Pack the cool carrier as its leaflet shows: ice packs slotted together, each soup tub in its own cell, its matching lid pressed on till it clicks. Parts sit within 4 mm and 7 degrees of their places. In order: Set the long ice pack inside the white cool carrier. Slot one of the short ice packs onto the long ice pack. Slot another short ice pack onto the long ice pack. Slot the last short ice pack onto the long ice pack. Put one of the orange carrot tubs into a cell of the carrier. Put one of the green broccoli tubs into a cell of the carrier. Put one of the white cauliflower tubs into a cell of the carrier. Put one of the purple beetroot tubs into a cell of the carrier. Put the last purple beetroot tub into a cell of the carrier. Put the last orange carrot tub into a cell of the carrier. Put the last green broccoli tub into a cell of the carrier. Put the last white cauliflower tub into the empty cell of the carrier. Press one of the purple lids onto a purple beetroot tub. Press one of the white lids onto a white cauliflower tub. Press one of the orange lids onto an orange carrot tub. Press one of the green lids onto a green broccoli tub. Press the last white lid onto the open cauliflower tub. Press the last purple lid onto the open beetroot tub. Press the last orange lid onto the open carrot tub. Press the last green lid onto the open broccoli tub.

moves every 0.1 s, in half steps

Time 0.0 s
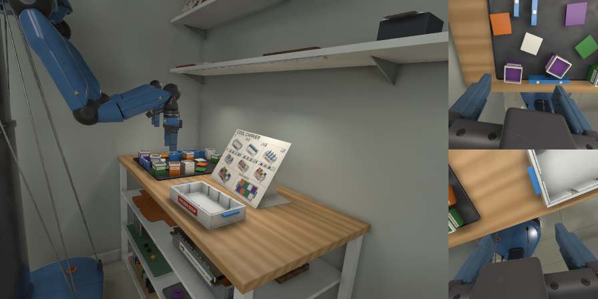C512 R449558513500600500540500409094e381521478 L401550633500600500540500409094e341517587

hold
L492500494502500497500
L480498487507500490500
L468498479511500488500
L462498474509500489500
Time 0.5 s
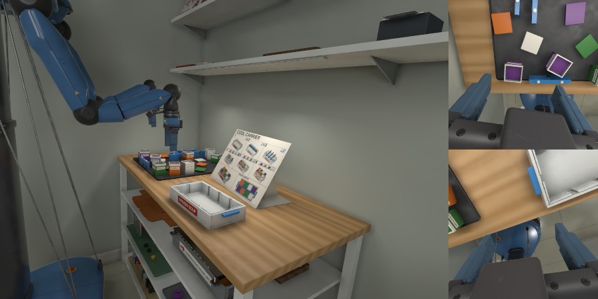C512 R449558513500600500540500409094e381521478 L396550630507600506541502409094e335521582

L460500473504500493500
L462500474
L473502479
L488502492499500502500
L498500499
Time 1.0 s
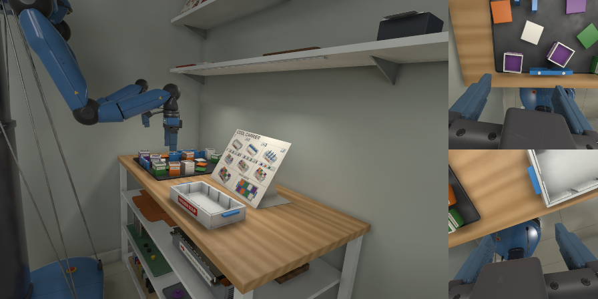C512 R449558513500600500540500409094e381521478 L389550625509599507541502409094e326525576

hold
hold
R498498499 B502498500
B506493498
B511487497
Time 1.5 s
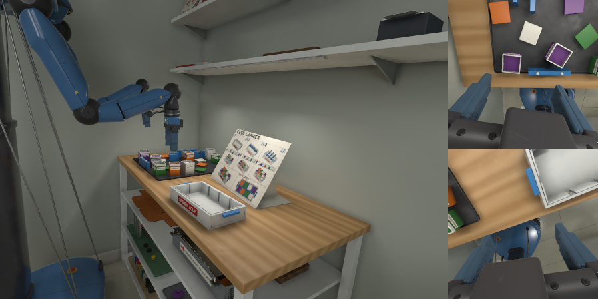C512 R450558512500600500540500408094e382521477 L391550624509599506540502408094e328525576

B516481495
B522475494
B526470492
B529466492
B531463491
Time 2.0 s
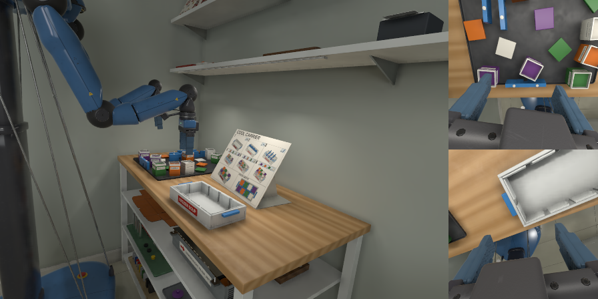C512 R470558499500600500538500407094e399521467 L414550612509599506538502407094e347525567

B533462491
B533462490
B532462490
B531463491
B529466492
